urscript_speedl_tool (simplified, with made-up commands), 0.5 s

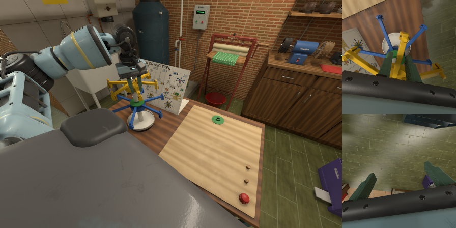R 517 227 -85, 0 100 1, 15 -1 99, 110. L -158 311 490, 1 100 0, -89 1 -46, 28. Base. Head 39 44. Camera 1424, 0 69 72, 100 0 0

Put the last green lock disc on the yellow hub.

right: speedl(in_tool([0.000, 0.000, 0.000, 0.00, 0.00, 0.00]), a=5)
right: rq_move(0)
left: speedl(in_tool([0.000, -0.018, 0.001, 0.00, 0.00, 0.00]), a=5)
left: rq_move(191)
set_base([0.000, 0.000, 0.000])
set_head([0.00, 0.00])
